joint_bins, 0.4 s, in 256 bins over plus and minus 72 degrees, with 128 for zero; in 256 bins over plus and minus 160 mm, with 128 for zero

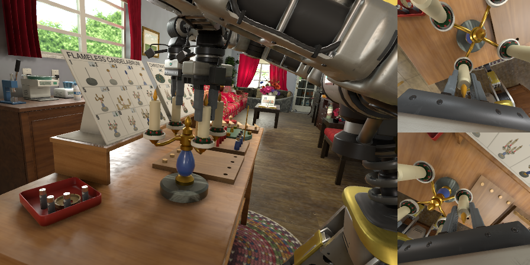R joints 112 19 -103 75 -69 91 4, 505 -82 260, 0 0 -100, 76 -65 0, 26. L joints 110 25 -93 109 -71 90 50, 366 47 247, 0 0 -100, -54 -84 0, 27. Torso joints 382. Base. Camera 186 566 340, 34 -91 -24, -93 -36 7

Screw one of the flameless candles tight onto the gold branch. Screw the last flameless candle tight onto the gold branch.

132 127 122 128 133 125 204 0 121 129 135 129 124 133 62 0 128 128 128 128
